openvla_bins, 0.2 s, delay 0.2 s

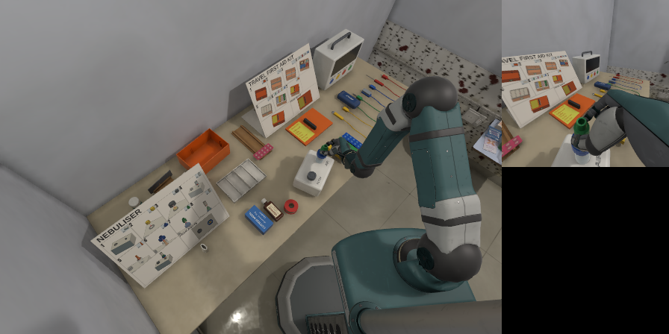R 309 -76 1115, -57 8 82, 52 -74 43, 12, tips 16 27 124, 16 64 125, 6 45 63. Base. Camera 1904, 1 -50 -87

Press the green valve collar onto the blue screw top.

129 130 132 128 128 128 0 128 128 128 128 128 128 128 128 128 128 128 128
